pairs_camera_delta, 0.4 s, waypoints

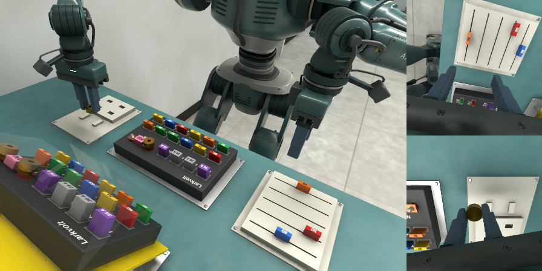R -294 -77 664, -7 78 62, -94 -26 23, 25. L 191 13 505, -7 79 61, -54 48 -69, 60. Base. Camera 1265, 7 -79 -61

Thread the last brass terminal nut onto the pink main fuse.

R: position x=+68 y=+24 z=-24 rotation rx=+1.0 ry=-12.7 rz=-10.4 grip=-25 | L: position x=+0 y=-1 z=+0 rotation rx=+0.6 ry=-0.4 rz=+0.0 | base forward=+0 left=+0 turn_left=+0.0
